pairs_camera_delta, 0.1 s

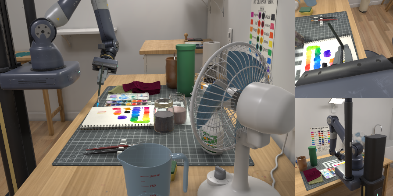R -208 -73 1308, -13 82 -56, -99 -17 -2, 7. Base. Camera 488, -4 -95 -31

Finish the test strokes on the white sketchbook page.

position x=-2 y=+29 z=+2 rotation rx=+0.3 ry=-0.1 rz=+0.4 grip=-7 | base forward=+0 left=+0 turn_left=+0.0
